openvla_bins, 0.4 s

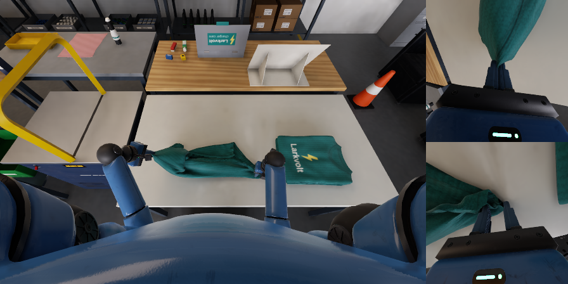R 248 174 858, -1 46 89, 97 24 -11, 30. L -297 56 776, 27 7 96, -32 95 3, 5. Base. Head 0 60. Camera 846, 0 -50 -87

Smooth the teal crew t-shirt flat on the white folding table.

128 128 128 128 128 128 80 128 141 130 121 125 121 0 128 128 128 128 128
